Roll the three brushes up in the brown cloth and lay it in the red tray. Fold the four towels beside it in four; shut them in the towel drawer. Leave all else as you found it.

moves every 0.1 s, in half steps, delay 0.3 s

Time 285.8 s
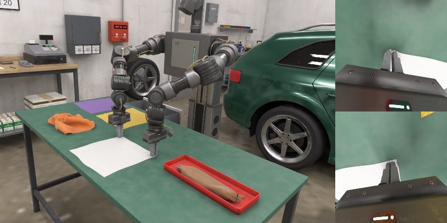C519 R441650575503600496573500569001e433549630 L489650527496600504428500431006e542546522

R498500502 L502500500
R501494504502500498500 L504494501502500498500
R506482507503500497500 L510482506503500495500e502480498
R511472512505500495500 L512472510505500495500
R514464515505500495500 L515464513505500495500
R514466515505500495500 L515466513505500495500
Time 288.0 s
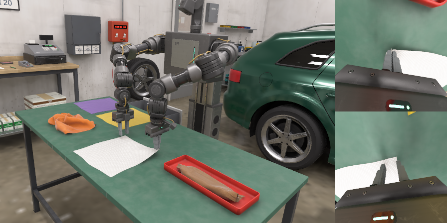C519 R446647576504600497573499569029e432545630 L492642529501600508428507431002e544540520

R500506500
R500504500500500500496
L500500500
R500504500500500500496
R500504498
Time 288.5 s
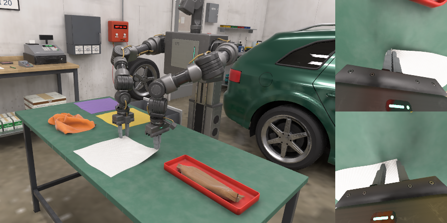C519 R446650576503600496573500569029e433548630 L493641530501600508428507431002e544540520

R498504498500500500496
hold
R498504500500500500497
R498504498
R498504498500500500496
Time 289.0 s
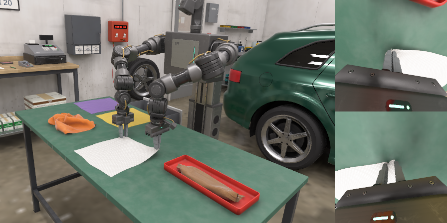C519 R446650576503600496573500568018e433548630 L493641530501600508428507431002e544540520

hold
R498504500500500498494
R496504499500500498494
R493504497502500500495
hold
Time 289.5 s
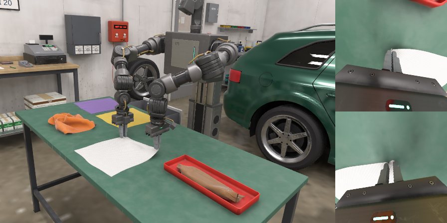C519 R446650575503600496573501569005e433548630 L493641530501600508428507431002e544540520

hold
R498504500500500500500
hold
R498504502
hold
hold
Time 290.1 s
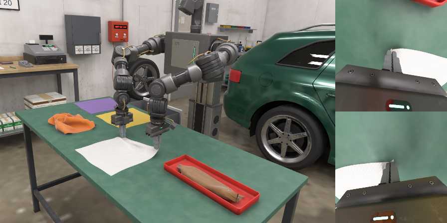C519 R445650575503600496573500569001e434548629 L493641530501600508428507431002e544540520

R501500504 L500498500
R502492508502500498500 L502498502
R504480511505500495500 L503494503502502498500
R507468515507500494500 L505492505
R510462518507500494500 L506488507502500498500
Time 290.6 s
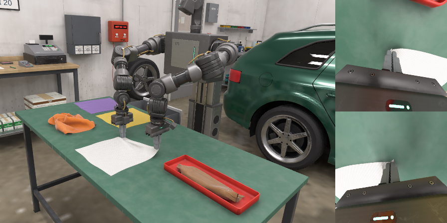C519 R445649575504600496573500569001e433548630 L493641530501600508428507431002e544540520

R508460519507500494500 L508488509502500498500
R508460519507500492500 L510486510503500497500
R508462517507500492500 L510486510
R506476511 L508490507502500498500
hold
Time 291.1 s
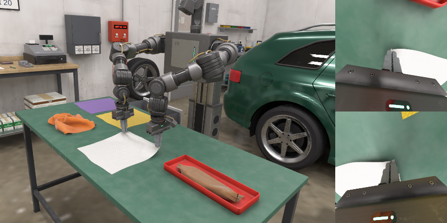C519 R447642578508600501573493568001e431544631 L494639531503599510427509432002e544539520

hold
R498500502
hold
hold
R503496505502500500500 L507498505502500498500
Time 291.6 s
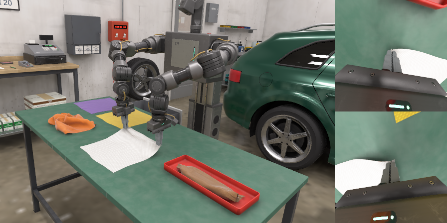C519 R448638580511599503572490568001e429541632 L495637532504599511428510432002e545538520

R511494514503500497500 L515494511
R522486526507500494500e493486506 L525486523505500493500
R533480538509500492500 L536480533506500490500
R540474544510500492500 L544474542510500490500
R543472548510500490500 L549472545510500490500
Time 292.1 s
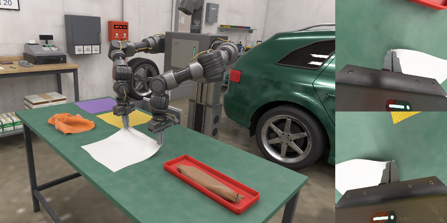C519 R450637582513599504572488568001e429540632 L496637534505599512428512432002e546538519

R545472548512500489500 L548470543510500488500e515480495
R545472548512500489500 L550470542510500488500
R545472548510500492500 L548472543510500488500
R545472548509500492500 L549472545508500490500
R545470546507498494500 L548470543507500492500
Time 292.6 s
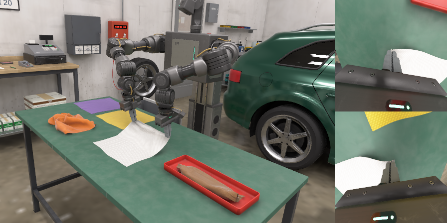C519 R461630593521597512571476567001e425537636 L507630544513597520429523433002e551534517

R543470546507498494500 L548468543507500492500
R545468546507500494500 L548468543507500492500e516466497
R544470544509500494500e495476505 L548470543507500492500e512464497
R542470544509500494500e498464500 L546470541507500492500e512468499
R538472543507500494500e497470503 L543472538507500492500e516484499
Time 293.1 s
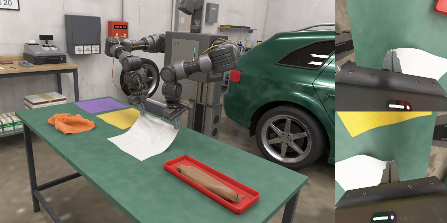C519 R471623602526595517569470566001e422536639 L517623554518595525431531435002e555532516

R530478532505500495500 L535478527
R519486522 L522484518503500495500
R509492512 L512492510
hold
hold
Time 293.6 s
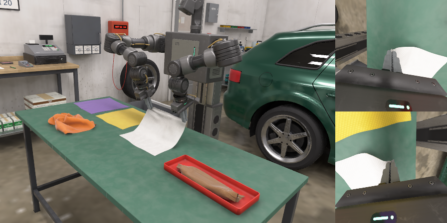C519 R480617611530593520568464564001e421531640 L527617562522593529432536436002e559526515

hold
L502500500
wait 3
R496504499 L499502496
R493506497 L494506493
R486512493 L485512487
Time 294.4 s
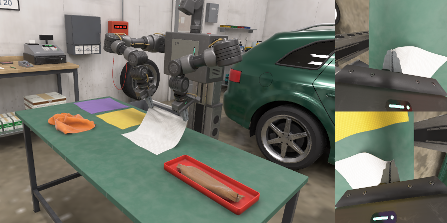C519 R481616612531593521568463564001e420531640 L527616563523593530433538436002e560526515

R477518489 L477518480
R469526480 L468524474
R462530475502500500500 L463528469
R459532472 L460530466
R457532470502500500500 L460532466500502498500
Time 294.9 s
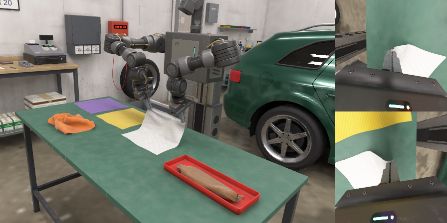C519 R478619610531593521567463564001e420531640 L524619561523592530433538436002e558527515

R456532469502500500500 L459530464
R456532467504498499500 L459530464502500498500
R456532467 L459530464502500498500
R458534466502500500500 L461532463501500496500
R460536468502500500500 L463534463
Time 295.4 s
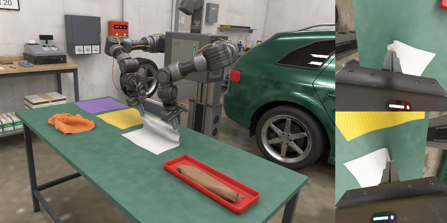C519 R467627602533592522567461563001e423536637 L513626552524592531433539437002e548531518

R461540470502500500500 L464538467
R465542471 L464542467
R467546472502500500500 L469544468500500498500
R468546474 L470546468
R471546478 L471546471
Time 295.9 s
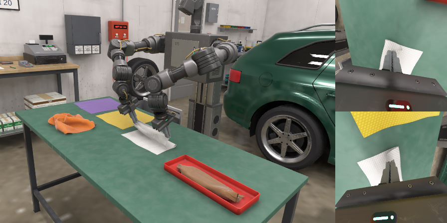C519 R459634594534591524566459563001e428539633 L505633545526591532434541437002e540536522

R475540481 L476542476
R481534486 L481536479500502498500
R486524491 L489526486
R491516496 L494518489
R496508499
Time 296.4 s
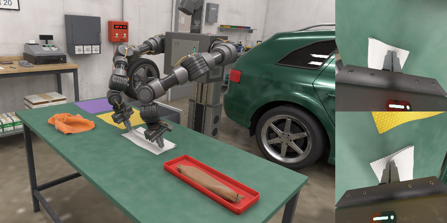C519 R452645588535591524566458562001e439548625 L497644538527591533434542438002e528545530

hold
hold
R496500501502500500517 L500500498500500500517
R494502499 L497500497
R493502495 L497502495
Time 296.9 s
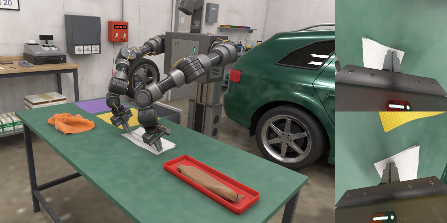C519 R452647587534591524566458562001e442550624 L496647537527590533434542438002e526547532

R494500493 L492500493
R492500493 L492500491
R490500492 L490500492
R485502487498500502500 L485500487497500503500
R481500479495500505500 L480500482495500505500
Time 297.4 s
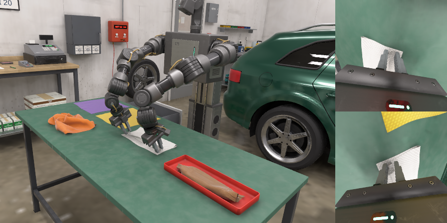C519 R450647587535590525566458562018e444551623 L495647536527590533434542438019e524547532

R477496478492500510500 L476496476491500508500
R479492478490500510504 L477492480490500508504
R483484485490500510500 L482482483490500510500
R488474490490500510504 L490474490490500510504e525464474
R495468495490500510500 L497470495490500510500
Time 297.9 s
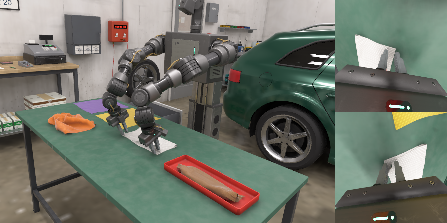C519 R446647583531593522568462563018e447552621 L491647532524593530433538436019e522547534

R500466498492500510500 L498468500492500510500
R503468503491500508500 L503468503492500510500
R505470505491500508503 L505470505492500510503
R508472509491500508500 L510472508491500508500
R512474510493500508500 L511474512493500508500
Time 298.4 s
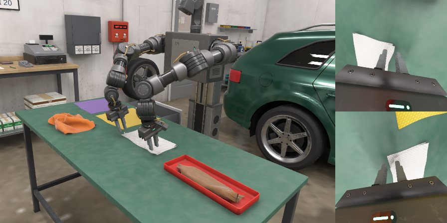C519 R444640581523596515570473566023e438544625 L489640530516596522430527434023e528540529

R513474514493500508500 L513476514493500506500
R516478515493500506500 L516478515495500505500
R516480515495500505500 L516480515495500505500
R516482515495500505503 L516482515495500507503
R513488512e491480508 L513486512
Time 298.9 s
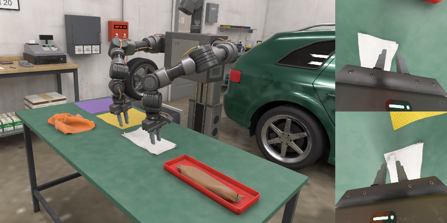C519 R446634583516598508572483567026e429538631 L491634532510598515429518432026e537534523

R510492508e495488503 L510492506
hold
R500500502500500500500 L500500502
R498502500
hold
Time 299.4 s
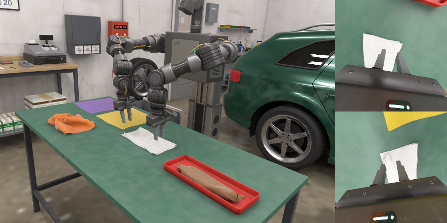C519 R450630586513599505572487568029e426534635 L495630535506599513428513432029e543531520

hold
hold
hold
R505500503498494500500 L498500500500504500500
R512500510498488502500 L494500499500510502500
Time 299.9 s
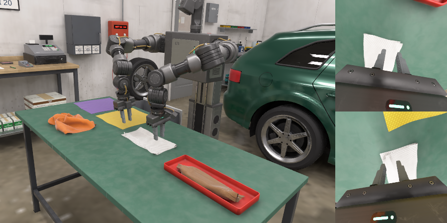C519 R449631586513599505572487568029e425534635 L495631535506599513428513432029e543531520

R524498517499478504500 L488500501500520502500
R534498523497468505500 L482498502501530504500
R542500524497462505500 L476498503503536503500
R542500522497460505500 L474500504503538503500
R543500517497460507500 L473500506503540503500
R542500515497458507500 L475500507503542503500
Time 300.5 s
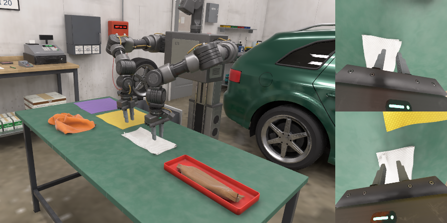C519 R454631589510599505560490579029e426532635 L492631535506599513418512444029e540530522

R542500513497458507500 L475500509503542503500
R541500510497460505503e526484478 L476500511503540503503e467488519
R538500506495460505500 L474500514503540503500
R537500502495460507500 L475498516503540503500
R535498499497460507500 L475498518503540503500
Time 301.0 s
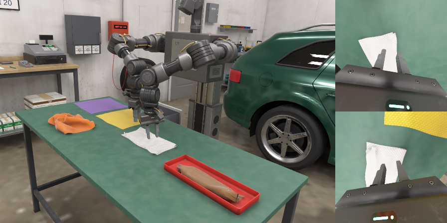C519 R464631593503600505533494594029e430531631 L486631537508599513405511471029e533530525

R534498497497460507500 L478500519503542505500
R533500493497460505500 L478502521503542505500
R535502490497460505500 L478502521503540503500
R534504487497460505500 L477504525503540503500e474512522
R535506484495460507500e534510478 L475506526503540503500
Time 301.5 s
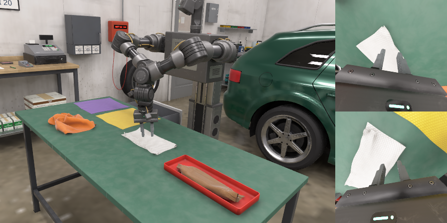C519 R472631593497600502500498600032e437528625 L480631541509599513401509506032e526527530

R537508480495460507500e532516479 L475510528503540503500
R540510477495460505500e533522481 L473510528503540503500
R539510473497460505500e537522480 L472510531503542503500
R537516474497460507500e535530482 L474514532503540503500e472518522
R538512467495460507500e541524481 L471510529503538505500e478518521
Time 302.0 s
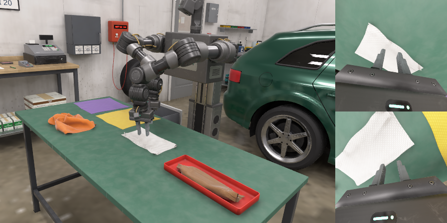C519 R481632590492600497467500594032e445529620 L475632546511599512408505539032e519529535

R536514468495462507500 L477514527503536503500
R529510473497472505500e528524488 L482510522502528502500
R517506484498482502500e513520495 L489504515502516502500
R509502492e502518500 L491502508500508502500
R501500496498496500500e500504500 L497500503
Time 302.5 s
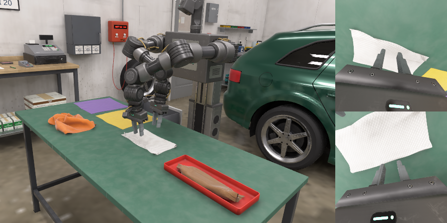C519 R490635582489599491438500578032e454534615 L468635554511599511426501567032e513532542

hold
R500498500
hold
R500500502
R500504500 L500504500502500498500
